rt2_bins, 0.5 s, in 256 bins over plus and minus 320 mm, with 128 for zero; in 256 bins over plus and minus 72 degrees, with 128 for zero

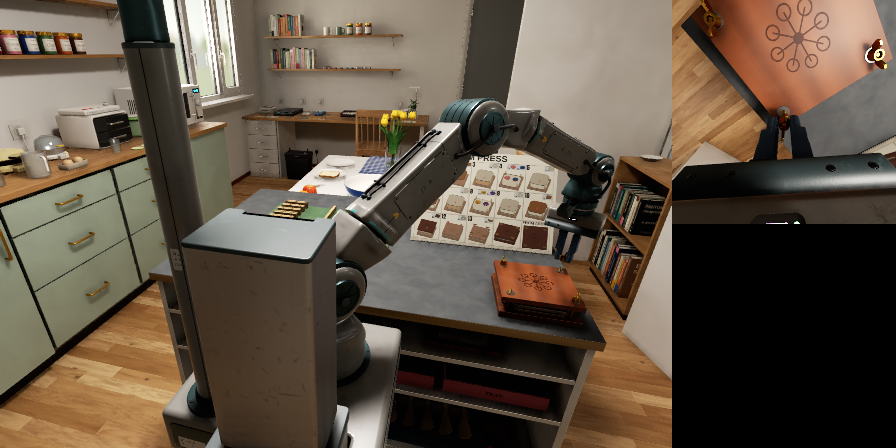R 469 -489 104, 1 1 -100, 50 87 1, 14. Base. Camera -454 -163 560, 88 24 -42, 26 -96 -1

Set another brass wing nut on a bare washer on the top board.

0 128 128 120 129 127 128 255 128 128 128
